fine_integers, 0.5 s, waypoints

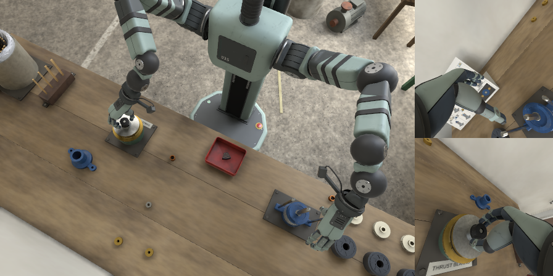R 520 -241 112, 1 1 -100, 83 -55 0, 37, tips 13 14 104, 20 64 105, 5 64 106, -8 34 55. L 566 449 244, -1 1 -100, -100 0 1, 81, tips 13 10 103, 18 -89 104, 3 -89 105, -11 -90 102. Base. Camera 765 198 994, -35 -16 -92, -47 88 3
52003,-24084,11240,-27659,-14844,-120,3700,1252,1445,10390,2031,6371,10506,534,6439,10571,-836,3365,5537,56637,44895,24396,-22200,22214,170,8060,1261,1027,10332,1775,-8898,10427,337,-8947,10526,-1056,-9014,10208,0,0,0

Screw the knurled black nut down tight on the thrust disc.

52059,-24119,11440,-20710,-23609,-84,3694,1264,1423,10391,2036,6378,10504,536,6447,10568,-837,3364,5549,56654,44915,24384,-22198,22194,38,8060,1259,1027,10332,1776,-8898,10428,337,-8947,10526,-1057,-9014,10208,-8,-3,-4
